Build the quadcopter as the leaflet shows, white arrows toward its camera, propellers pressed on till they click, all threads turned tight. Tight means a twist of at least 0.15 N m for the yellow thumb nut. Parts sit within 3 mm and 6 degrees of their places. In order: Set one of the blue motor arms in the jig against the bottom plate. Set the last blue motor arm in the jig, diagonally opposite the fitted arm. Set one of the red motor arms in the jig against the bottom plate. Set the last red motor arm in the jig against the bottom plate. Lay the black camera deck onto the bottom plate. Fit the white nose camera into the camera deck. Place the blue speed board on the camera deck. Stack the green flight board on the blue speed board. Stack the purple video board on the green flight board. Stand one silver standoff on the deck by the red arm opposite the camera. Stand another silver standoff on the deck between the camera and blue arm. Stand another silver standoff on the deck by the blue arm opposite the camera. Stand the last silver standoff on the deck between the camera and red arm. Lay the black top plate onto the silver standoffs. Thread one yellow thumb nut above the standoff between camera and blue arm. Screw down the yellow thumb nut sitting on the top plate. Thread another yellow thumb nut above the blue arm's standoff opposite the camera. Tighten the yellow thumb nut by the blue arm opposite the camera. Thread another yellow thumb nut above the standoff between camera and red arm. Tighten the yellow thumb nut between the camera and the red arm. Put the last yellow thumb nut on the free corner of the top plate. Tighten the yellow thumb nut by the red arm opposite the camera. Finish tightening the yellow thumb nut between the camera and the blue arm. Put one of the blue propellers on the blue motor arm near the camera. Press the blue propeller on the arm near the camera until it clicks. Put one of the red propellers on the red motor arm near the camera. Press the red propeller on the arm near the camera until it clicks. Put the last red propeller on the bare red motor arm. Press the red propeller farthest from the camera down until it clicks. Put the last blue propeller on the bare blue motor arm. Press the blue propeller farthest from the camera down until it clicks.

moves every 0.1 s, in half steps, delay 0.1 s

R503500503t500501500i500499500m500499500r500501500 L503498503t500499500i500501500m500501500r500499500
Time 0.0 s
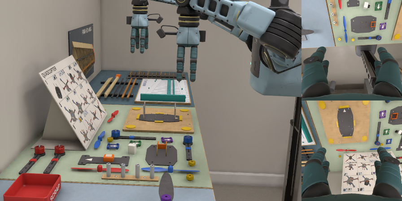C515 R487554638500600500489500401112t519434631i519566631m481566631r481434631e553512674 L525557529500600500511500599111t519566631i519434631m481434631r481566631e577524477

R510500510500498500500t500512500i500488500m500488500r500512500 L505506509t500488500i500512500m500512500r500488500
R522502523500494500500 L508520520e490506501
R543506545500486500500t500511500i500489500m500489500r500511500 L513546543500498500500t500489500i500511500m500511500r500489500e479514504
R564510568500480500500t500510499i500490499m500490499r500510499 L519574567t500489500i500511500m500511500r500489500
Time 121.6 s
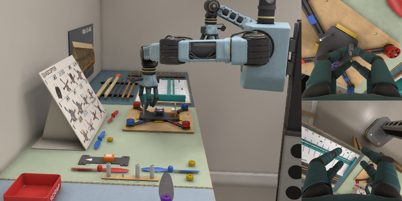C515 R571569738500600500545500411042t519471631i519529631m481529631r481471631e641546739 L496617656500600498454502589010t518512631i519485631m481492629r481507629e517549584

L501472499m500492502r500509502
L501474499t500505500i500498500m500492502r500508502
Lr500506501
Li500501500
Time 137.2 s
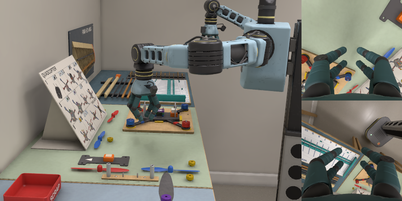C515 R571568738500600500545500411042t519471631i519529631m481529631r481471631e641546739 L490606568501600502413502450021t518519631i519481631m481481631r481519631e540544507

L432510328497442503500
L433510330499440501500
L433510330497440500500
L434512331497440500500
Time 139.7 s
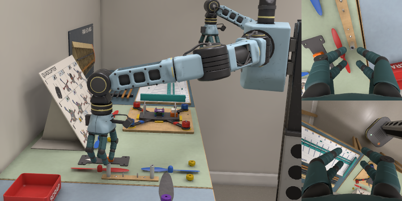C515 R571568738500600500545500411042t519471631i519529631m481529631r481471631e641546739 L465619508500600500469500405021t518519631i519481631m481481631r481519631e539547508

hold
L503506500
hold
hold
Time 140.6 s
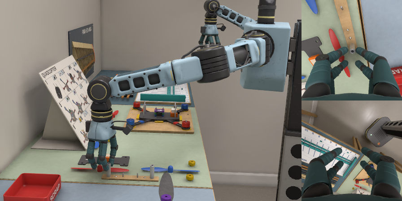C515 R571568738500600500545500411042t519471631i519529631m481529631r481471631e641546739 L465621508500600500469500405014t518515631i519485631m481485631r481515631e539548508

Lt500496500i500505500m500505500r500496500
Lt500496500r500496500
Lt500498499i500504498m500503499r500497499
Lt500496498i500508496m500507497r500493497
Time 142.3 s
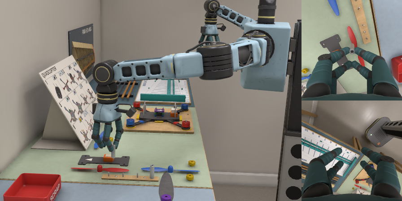C515 R571568738500600500545500411042t519471631i519529631m481529631r481471631e641546739 L468611527500600499453499412006t518512630i519489630m481494629r481507628e541545507

L536482669501548499500e464492529
L536482669501548499500e456486541
L537482668501548499500e446492548
L536480669503546500500e442490561
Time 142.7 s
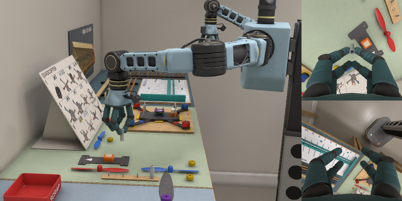C515 R571568738500600500545500411042t519471631i519529631m481529631r481471631e640546739 L474608555499600499431499428006t518512630i519489630m481494629r481507628e534543512

L537482671501546499500
L537482671501546499500
L536482669501548499500
L537482668503548500500
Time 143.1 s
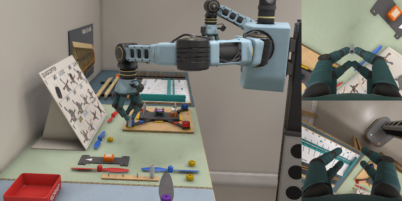C515 R571568738500600500545500411042t519471631i519529631m481529631r481471631e640546739 L480605584500600499414499448006t518512630i519489630m481494629r481507628e524542525

L537482668503548500500e446488614
L537482668503546500500
L536482667503546500500
L535482665503546500500
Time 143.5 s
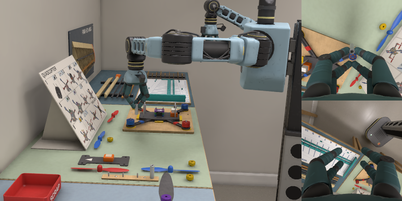C515 R571569738500600500545500411042t519471631i519529631m481529631r481471631e640547739 L485602612500600499404499474006t518512630i519489630m481494629r481507628e516540545

L533484658503544500500
L531490644503540500500
L525500608501530501500
L516510570501520501500
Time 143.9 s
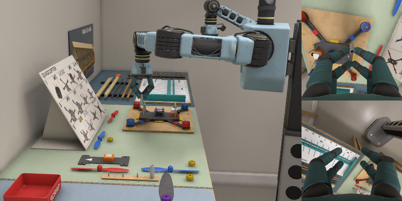C515 R571569738500600500545500411042t519471631i519529631m481529631r481471631e640547739 L491600640500600499400500500006t518512630i519489630m481494629r481507628e514540567

L507512534
hold
hold
hold
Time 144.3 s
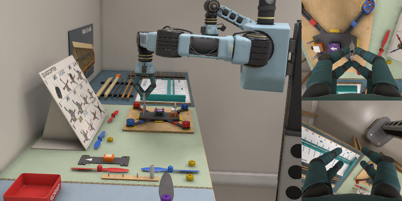C515 R571569738500600500545500411042t519471631i519529631m481529631r481471631e640546739 L492601644499600499400499504006t518512630i519489630m481494629r481507628e514541571

hold
hold
hold
L502500496
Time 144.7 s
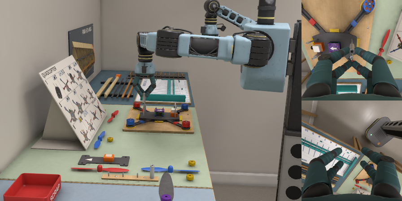C515 R571569738500600500545500411042t519471631i519529631m481529631r481471631e640547739 L492602645499600500400499504006t518512630i519489630m481494629r481507628e514541571

L502500493
hold
L502498496
hold
hold
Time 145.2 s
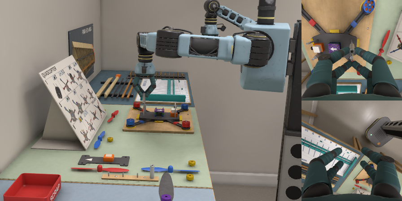C515 R571569738500600500545500411042t519471631i519529631m481529631r481471631e640547739 L492602644499600500400499504006t518512630i519489630m481494629r481507628e514541571

L501502499
L501504499
L501510499499500499500
L500514497
L500520497
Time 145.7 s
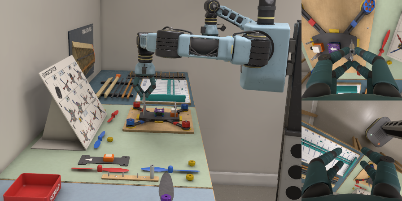C515 R571569738500600500545500411042t519471631i519529631m481529631r481471631e640547739 L492603644500600499400500504006t518512630i519489630m481494629r481507628e514542571

L500524497
L501530499
L503536497
L502542496
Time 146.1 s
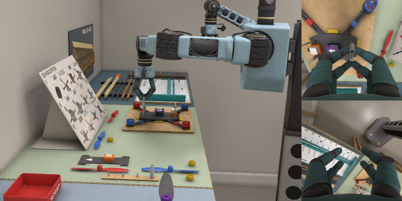C515 R571569738500600500545500411042t519471631i519529631m481529631r481471631e640547739 L492607644500600499400500504006t518512630i519489630m481494629r481507628e514544572

L502546496
L503540497
L501530499
L501522499
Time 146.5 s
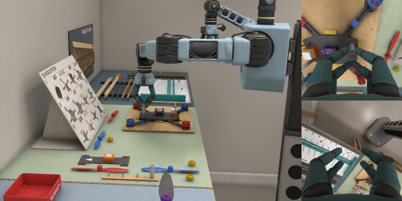C515 R571569738500600500545500411042t519471631i519529631m481529631r481471631e640547739 L492614644500600499400500504006t518512630i519489630m481494629r481507628e514548572

L501518499
hold
hold
hold
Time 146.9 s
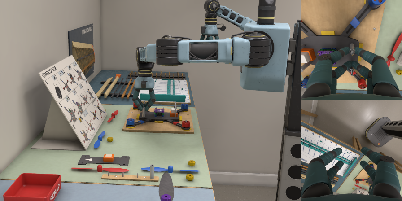C515 R571569738500600500545500411042t519471631i519529631m481529631r481471631e640547739 L492617644500600499400500504006t518512630i519489630m481494629r481507628e514549573

L502500496
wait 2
L501498499t500496498i500506498m500503498r500497498
L501496499t500499500i500499500m500501500r500500499
L501494499t500502500i500498500m500498500r500502500
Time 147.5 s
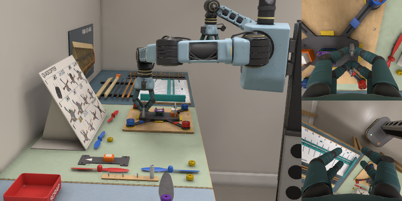C515 R571569738500600500545500411042t519471631i519529631m481529631r481471631e640547739 L492617644500600499400500504007t518512630i519488631m481494629r481507628e514549572

L500492497t500504500i500496499m500496500r500504500
L502482496t500507500i500494500m500491501r500507501
L502472496m500490501r500508502
L503474497t500503501m500491502r500507502
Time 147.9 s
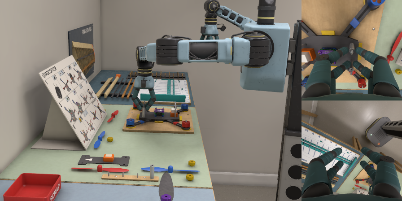C515 R571569738500600500545500411042t519471631i519529631m481529631r481471631e640547739 L492615644500600499400500504019t518518631i519483631m481487630r481513629e514548572

Lr500505501
L501494499r500504501
Lm500498501
hold
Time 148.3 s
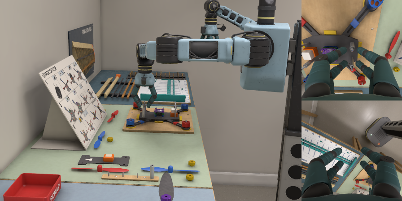C515 R571569738500600500545500411042t519471631i519529631m481529631r481471631e640547739 L492613644500600499400500504021t518519631i519482631m481482631r481518631e514547572

Lm500499500
L502490493
L502476487
L504464461
L507460417
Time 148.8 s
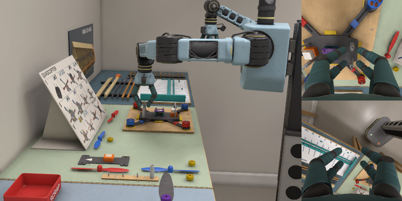C515 R571569738500600500545500411042t519471631i519529631m481529631r481471631e640547739 L492611643500600499400500504021t518519631i519482631m481481631r481519631e514545570

L509468373
L512480340501500499500
L514494325e529490338
L515502318e547490337
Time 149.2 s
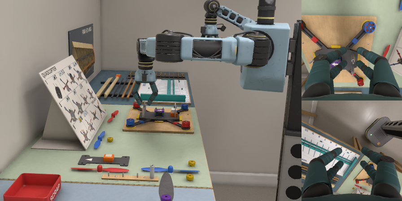C515 R571569738500600500545500411042t519471631i519529631m481529631r481471631e640546739 L493606623499600500400499504021t518519631i519482631m481481631r481519631e515543546

L517504317
L518504318499502499500
L518504318
L515504318
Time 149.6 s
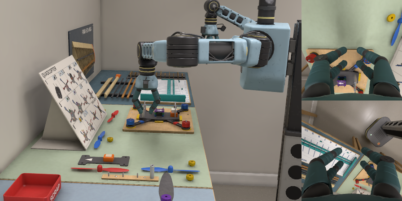C515 R571569738500600500545500411042t519471631i519529631m481529631r481471631e640547739 L495607594499600501400499505021t518519631i519482631m481481631r481519631e527543520

L515504318
L515506318
L515506318
L517504317
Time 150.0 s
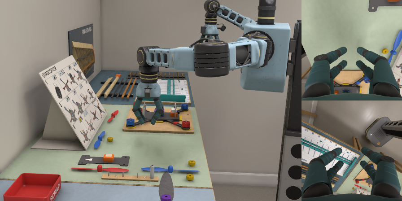C515 R571568738500600500545500411042t519471631i519529631m481529631r481471631e640546739 L497607564500600501400500505021t518519631i519482631m481481631r481519631e547545502

L515504315
L517504317499500499500
L515506321
L515508329e581508484
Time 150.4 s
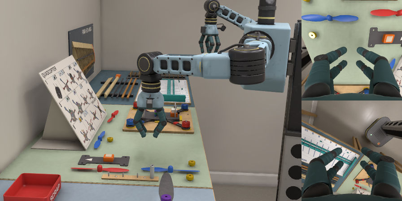C515 R571568738500600500545500411042t519471631i519529631m481529631r481471631e640546739 L499608534500600501400500505021t518519631i519482631m481481631r481519631e567546495

Re503494500 L513514356e560508490
L512520398
L507520441
L505514470
